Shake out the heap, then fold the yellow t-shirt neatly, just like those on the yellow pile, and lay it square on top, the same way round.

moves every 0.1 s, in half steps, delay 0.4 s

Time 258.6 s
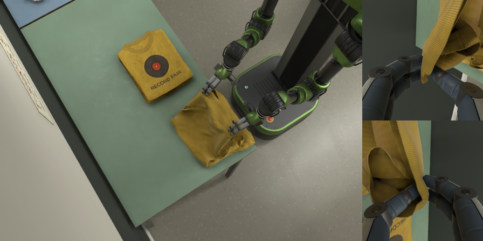C573 R526924411436543436470410469000t500491646i512507648m488508648e595934501 L554924364420543459538590520001t500512646i512494647m488494648e652936419

hold
B502499501
B508496503
B516492506
B524488509
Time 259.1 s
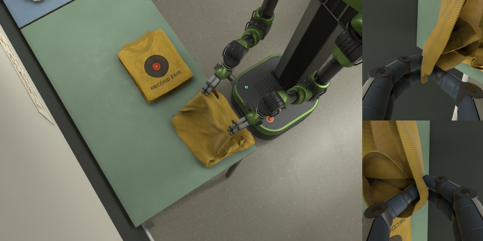C573 R526923411436542436470409470000t500491646i512507648m488508648e595934501 L554923364419542458537591520001t500512646i512494647m488494648e651935419

B531485511
B537482513
B543479515
B548477518
B552475519
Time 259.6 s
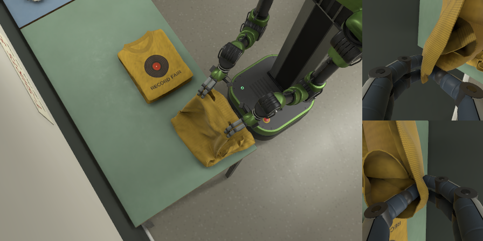C573 R520923407437542434471409469000t500491646i512508648m488508648e588934499 L548923361420542457537591521001t500512646i512494647m488494648e646935418

B555473520
B558472521
B560472522
B560472522
B559472522
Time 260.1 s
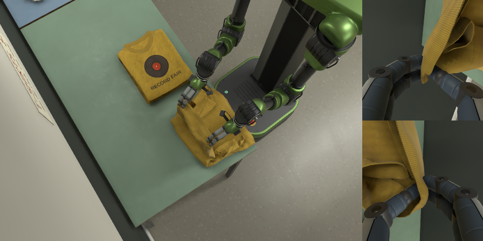C573 R496923395442542431473409468000t500491646i512508648m488508648e560934491 L528923350423542452535591523001t500512646i512494647m488494648e623935414

B558472521
B556473520
B552475519
R503498501 B547477517
B543479516
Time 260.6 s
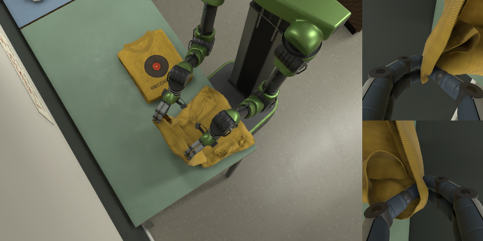C573 R468924377448542426476409465000t500491646i512508648m488508648e524934479 L503924335428542445534591526001t500512646i512494647m488494648e593935407

B537482514
B531485511
B524488508
B516492506
L505498502 B508496504
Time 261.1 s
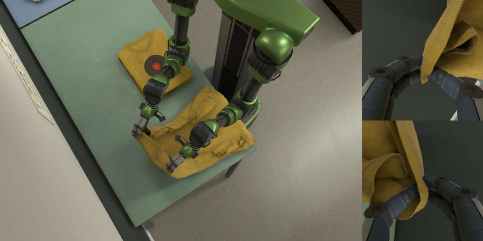C573 R446924361453542423478409464000t500491646i512508648m488508648e494934466 L484923322432542441532591528001t500512646i512494647m488494648e568936399

hold
hold
hold
hold
hold
